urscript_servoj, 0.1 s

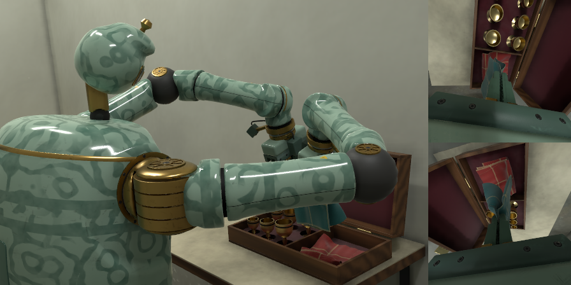R joints 101 38 -79 98 114 -89 -8, 573 -108 213, 27 36 -89, -96 -1 -29, 2. L joints 125 1 -111 75 128 -86 5, 573 -33 214, 28 0 -96, 96 -1 28, 3. Torso joints 261. Base. Camera -310 -915 586, 58 79 -21, 79 -60 -8
servoj([1.7570, 0.6717, -1.3760, 1.7179, 1.9932, -1.5466, -0.1339]) # right
rq_move(249) # right
servoj([2.1861, 0.0148, -1.9360, 1.3120, 2.2397, -1.4936, 0.0890]) # left
rq_move(249) # left
set_torso([0.261])
set_base([0.000, 0.000, 0.0000])

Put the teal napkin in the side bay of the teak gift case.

servoj([1.7380, 0.6697, -1.3652, 1.6862, 1.9583, -1.5272, -0.1787]) # right
rq_move(255) # right
servoj([2.1637, -0.0063, -1.9345, 1.2603, 2.2051, -1.4799, 0.0683]) # left
rq_move(255) # left
set_base([0.000, 0.000, 0.0001])
